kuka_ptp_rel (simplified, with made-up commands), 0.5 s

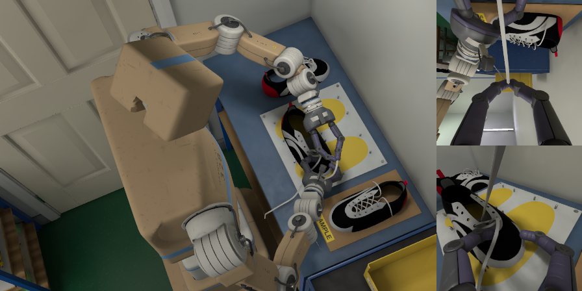R joints 16 17 -54 75 -7 -7 121, 432 -14 45, 59 67 -46, 70 -70 -13, 33, tips 0 -25 130, 0 24 130. L joints 58 17 -79 72 -32 18 -42, 426 -71 206, 2 -92 -40, 100 4 -4, 0, tips 0 6 147, 0 -6 148. Torso joints 620. Base. Camera 51 -580 1660, 5 43 -90, 92 -37 -12

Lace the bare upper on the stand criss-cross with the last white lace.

R: PTP_REL {A1 -5.11, A2 3.62, A3 0.48, A4 14.67, A5 2.71, A6 -11.70, A7 -0.88}
R: GRIP(29.0)
R: SET_thumb({thumb_x 0.0, thumb_y 4.6, thumb_z -2.2})
R: SET_index({index_x 0.0, index_y -3.5, index_z -0.8})
L: PTP_REL {A1 0.25, A2 9.08, A3 2.10, A4 9.38, A5 -2.27, A6 -0.99, A7 2.16}
